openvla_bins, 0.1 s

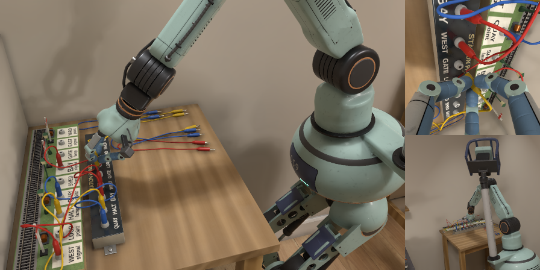R -240 48 872, -56 67 50, -82 -54 -19, 6, tips 0 -9 145, 10 5 145, -11 6 144. Base. Camera 612, 0 -83 -55

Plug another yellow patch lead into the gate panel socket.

128 130 129 129 128 129 0 128 128 128 128 128 128 128 128 128 128 128 128
